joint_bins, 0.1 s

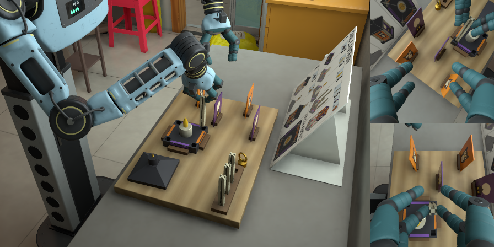R joints 30 10 -42 99 -130 89 -128, 431 55 168, 0 52 -86, 100 0 0, 25, tips 19 -20 131, 19 21 131, -19 13 131, -19 -12 131. L joints 8 59 -18 126 -112 73 -105, 430 202 198, 28 -41 -87, -82 -57 0, 60, tips 19 38 131, 19 -38 131, -19 -38 131, -19 38 131. Torso joints 757. Base. Camera 736 -826 798, -30 72 -62, 93 36 -3

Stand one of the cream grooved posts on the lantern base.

126 129 128 130 127 126 128 57 128 128 128 128 128 128 128 128 128 128 128 128 128 128 128 128 128 128 128 138 128 128 128 128 128 128 128 128 128 128 128 128 128 128 128 128
